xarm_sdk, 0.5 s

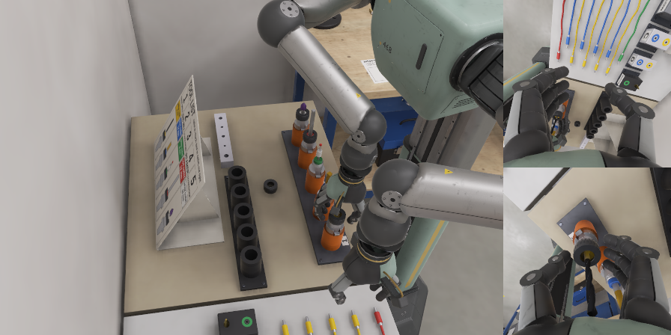R 303 127 1002, 4 -4 -100, 72 -69 5, 51, tips 0 -35 145, 23 33 146, 0 34 146, -23 33 146. L 417 385 1135, -1 0 -100, 100 0 -1, 56, tips 0 38 145, 23 -36 146, 0 -36 147, -23 -36 146. Base. Camera 760 699 1951, -24 -62 -74, -94 35 1
right.set_servo_cartesian([303.3, 127.1, 1002.2, 176.9, 0.2, 46.1])
right.set_gripper_position(345)
right.move_thumb(0.0, -35.3, 144.6)
right.move_index(23.0, 33.0, 146.4)
right.move_middle(0.0, 33.6, 146.5)
right.move_ring(-23.0, 33.0, 146.5)
left.set_servo_cartesian([416.5, 385.0, 1135.2, -179.7, 0.2, 90.3])
left.set_gripper_position(376)
left.move_thumb(0.0, 37.7, 145.2)
left.move_index(23.0, -35.6, 146.1)
left.move_middle(0.0, -35.9, 146.6)
left.move_ring(-23.0, -36.2, 146.3)
base.move(0.0, 0.0, 0.0)

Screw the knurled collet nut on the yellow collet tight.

right.set_servo_cartesian([301.5, 126.7, 1002.4, 176.8, -0.8, 94.7])
right.set_gripper_position(242)
right.move_thumb(0.0, -26.2, 144.6)
right.move_index(23.0, 23.8, 146.4)
right.move_middle(0.0, 24.4, 146.5)
right.move_ring(-23.0, 23.9, 146.5)
left.set_servo_cartesian([416.6, 384.8, 1135.5, -179.7, 0.2, 90.2])
left.move_thumb(0.0, 37.5, 145.3)
left.move_index(23.0, -36.1, 146.1)
left.move_middle(0.0, -36.3, 146.7)
left.move_ring(-23.0, -36.7, 146.5)
